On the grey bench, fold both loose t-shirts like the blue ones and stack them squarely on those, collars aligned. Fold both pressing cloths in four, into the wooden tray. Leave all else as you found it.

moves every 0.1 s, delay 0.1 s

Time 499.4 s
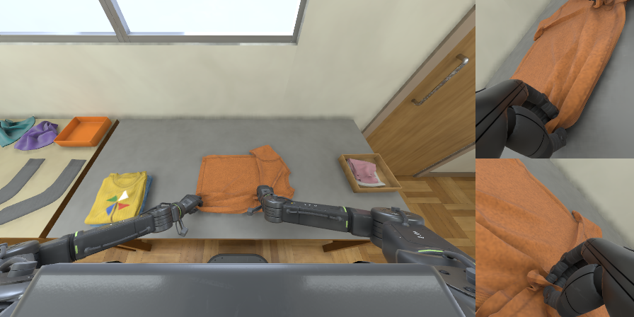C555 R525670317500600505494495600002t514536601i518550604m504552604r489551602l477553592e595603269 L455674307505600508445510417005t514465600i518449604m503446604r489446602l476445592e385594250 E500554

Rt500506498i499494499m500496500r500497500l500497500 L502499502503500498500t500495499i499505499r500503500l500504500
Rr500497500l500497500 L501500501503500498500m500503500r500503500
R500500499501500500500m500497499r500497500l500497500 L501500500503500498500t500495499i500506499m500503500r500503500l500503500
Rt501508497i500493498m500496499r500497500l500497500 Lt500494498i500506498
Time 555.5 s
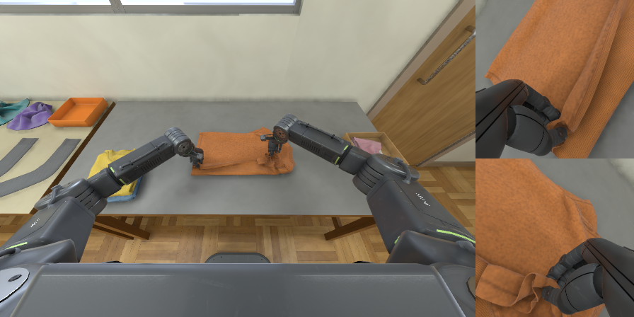C555 R539647360500594466500534594000t514536603i519549605m503549605r489544603l477545592e586584294 L456648346489594468469466411000t514463603i518452605m503453605r489459602l477457592e403592283 E500554

hold
hold
hold
hold
hold
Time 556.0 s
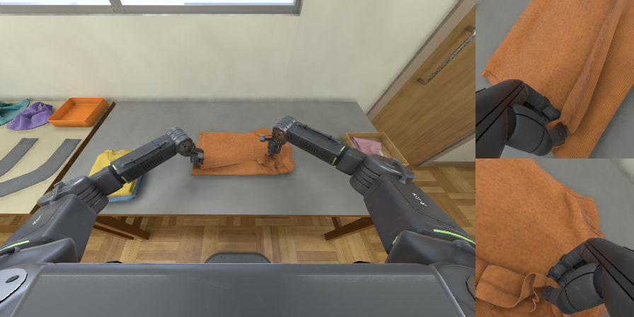C555 R539648361500594466501534594000t514536603i519549605m503549605r489544603l477545592e586585294 L456649347489594467470465411000t514463603i518452605m503453605r489459602l477457592e403591284 E500554

R501500501 L500500500
R501500503 L500501500
R502500505 L500501501
R502500505 L500501501501500500500
R501500504504500500500t500508497i499493497m501497499r500501500l500501500 L500500501505500499500t500493497i499507497m500502499r500498500l500498500
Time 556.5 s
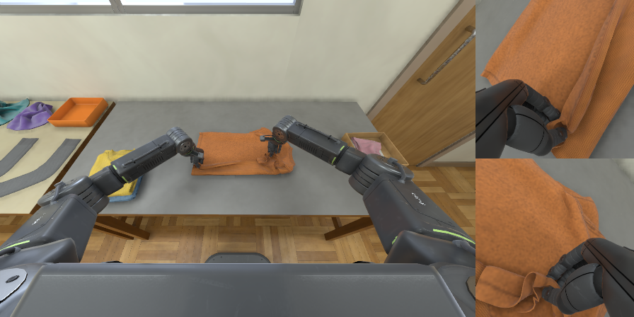C555 R540648362500594466501534594000t514536603i519549605m503549605r489544603l477545592e585585295 L456650347489594467470465411000t514463603i518452605m503453605r489459602l477457592e403591285 E500554

R501500503509500500500t499499500i499498499m501500500r500505500l500505500 L501499501509500497500t499501500i499502499m500499500r500494500l500495500
R501500502513500500500t499491502i499504500m500504501r500510500l500509500 L501499501512500496500t499510502i500495500m500494501r500488501l500492500
R500499502515500500500i499502500m500502500r500506500l500506500 L501499502514500495500t499509502i500497500m500496500r500493500l500494500
R500499502516500500500t499487501i500508500m500507500r500508500l500508500 L500499502515500495500t499513502i500492500m500492500r500493500l500493500
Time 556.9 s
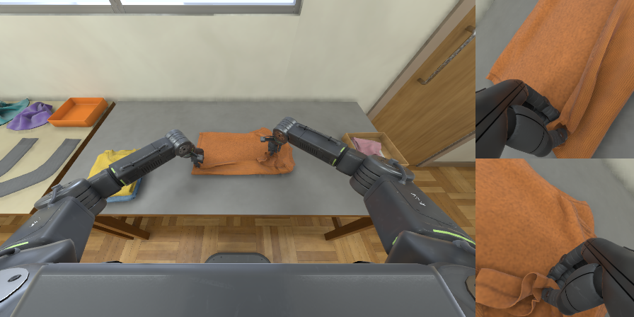C555 R540649363500596473501527596003t513533604i518549605m504550605r489548603l476550592e586585294 L456650348492596475469473409002t513466603i517452605m503452605r489453602l477452592e402592282 E500554

R500499502516500500500t500496500i500502500m500501500r500501500l500502500 L501499502515500495500t500505501i500498500m500498500r500498499
R500499502516500500500t500494500i500506500m500506500r500506500l500507500 L501498502515500495500t500507500i500494500m500494500r500493500l500492500
R500499502515500500500t500499500i500502500m500502500r500502500l500502500 L501498502515500495500t500501500i500498500m500498500r500497500l500496500
R500499502515500501500t500494500i500506500m500507500r500507500l501507500 L501498502514500495500t500506500i500493500m500493500r500492500l500492500
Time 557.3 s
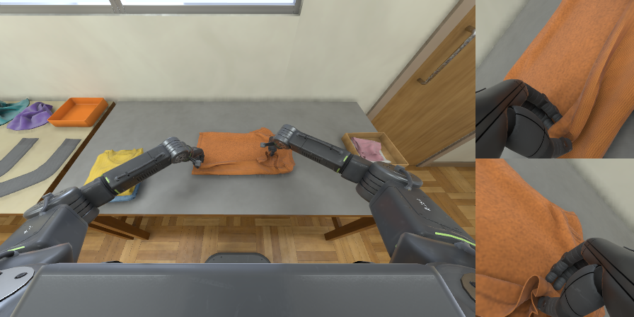C555 R540649365500600491501509600018t512524605i518554605m503554605r489554603l476556592e590587290 L456650350497600491468491406018t513476605i518446605m503446605r489446602l477445592e398593277 E500554

R500498502515500501500t500498500i500502500m500502500r500502500l501502500 L500498502514500495500t500501500i500498500m500498500r500498500l500498500
R500498501515500500500t500493500i500506500m500506500r500507500l500507500 L501497502515500495500t500507500i500494500m500494500r500493500l500493500
R500498502515500500500i500505500 L501498502514500496500
R500499505511500500500m500504500 L501498504510500497500i500496500m500496500
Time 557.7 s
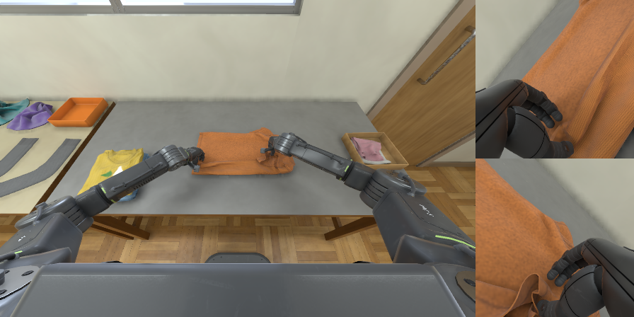C555 R540648367500600510501490600030t512518605i518561605m503561605r489562603l477563592e592591286 L457649351503600509468510406030t513482605i518439605m503439605r489439602l476437592e396596271 E500554

R500499510 L501499506
R499499513e492498508 L501499509
R499499515 L501500509
R499499515 L501499509
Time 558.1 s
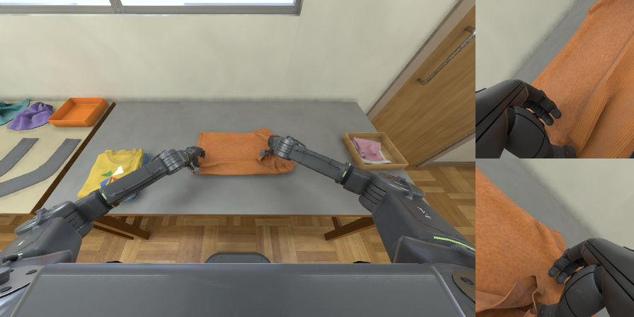C555 R540648371500599517501483599036t512515605i518564605m503563605r489564603l477566592e591591287 L457649354506599516468517407036t513485605i518437605m503437605r489436602l477434592e397597271 E500554

R499499515 L501499509
R500499514 L501499509
R499499514 L501500509
R500499515 L501499509
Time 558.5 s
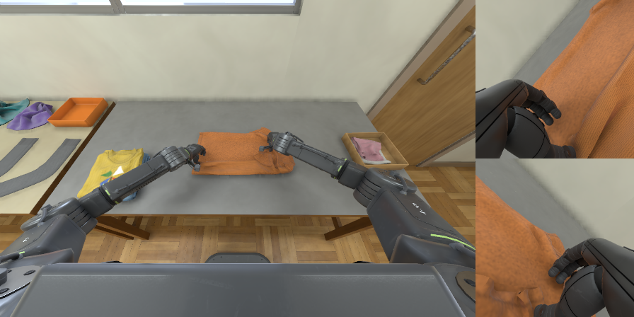C555 R540648376500599517501483599036t512515605i518564605m503563605r489564603l477566592e588590290 L458649357506599516468517407036t513485605i518437605m503437605r489436602l477434592e398597273 E500554

R499499515 L501499509
R499499515 L501499509
R499498513t500499500i500501500m500501500r500501499l500501500 L501498508t500501500i500499500m500499500r500499500l500499500
R500493510 L501494506
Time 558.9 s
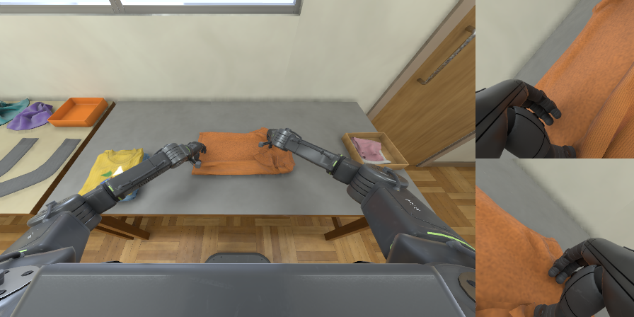C555 R539648381500599517501483599036t512515605i518564605m503564605r489564603l477566592e584590292 L458649361506599516468517407036t513485605i518437605m503436605r489436602l477434592e400597275 E500554

R501486505t500498500i500502500m500502500r500502500l500502500 L500488503t500502500i500498500m500498500r500498500l500498500
R502480502t500497500i500502500m500503500r500502500l500502500 L499483502t500502500i500498500m500498500r500498500l500498500
R504477500i500502500m500502500 L498479501t500502500i500498500e494489505
R506477500500497500500t500497500i500502500m500502500r500502500l500502500 L496478502t500503500i500497500m500498500r500497500l500498500
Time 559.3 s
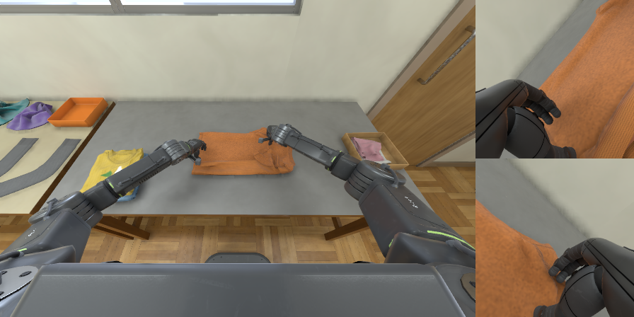C555 R540644383500599517501483598040t512513605i518566605m503566605r489566602l476568592e585588293 L458645362506599516468517407040t512487605i518435605m503434605r489434602l476432592e399595277 E500554

R509478500500494500500i500502500m500502500r500502500l500502500 L494478503500501500500i500498500m500498500r500498500
R514480499499490500500e519482499 L492479505499503500500i500498500r500498500l500498500
R521481497499487500500r500502500l501501500 L488480507498504501500t500501500m500498500
R528482496499485500500i500501500 L484481509497504501500t500501500
